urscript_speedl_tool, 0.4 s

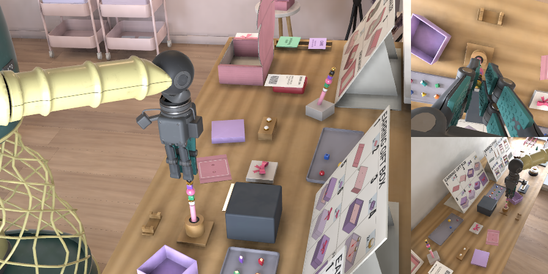R -111 762 1062, 0 100 0, 34 1 94, 11. Camera 945, -5 54 84, 100 8 0

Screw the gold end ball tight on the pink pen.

speedl(in_tool([-0.002, 0.007, 0.001, 0.01, -0.01, 0.72]), a=5)
rq_move(232)
